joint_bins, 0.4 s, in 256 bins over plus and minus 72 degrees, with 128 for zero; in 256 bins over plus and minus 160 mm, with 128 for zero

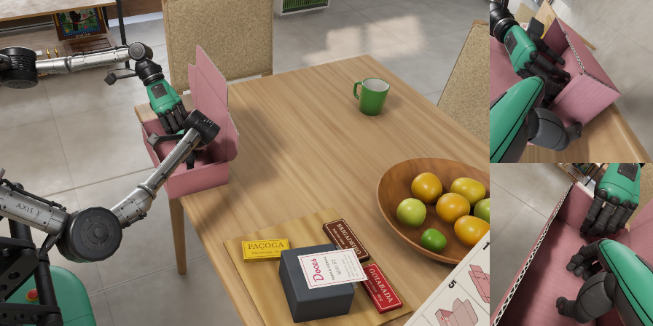R joints 54 22 -43 78 71 -76 -51, 550 -36 772, 1 1 -100, 11 99 1, 42, tips 15 19 124, 21 76 125, 4 75 125, -13 75 122, -28 78 109. L joints 45 31 -33 85 79 -73 -74, 558 108 779, 24 -13 -96, 6 99 -12, 16, tips 17 -37 123, 21 -68 125, 4 -68 125, -13 -68 121, -27 -67 110. Torso joints 199. Base. Camera 254 -929 1591, 35 67 -65, 90 -43 3

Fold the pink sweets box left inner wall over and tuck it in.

128 128 128 128 128 128 128 111 128 128 129 129 128 128 128 128 128 128 128 128 128 128 128 129 128 127 129 127 128 129 0 127 132 130 128 126 129 128 127 128 128 130 128 128 129 128 128 128 128 128
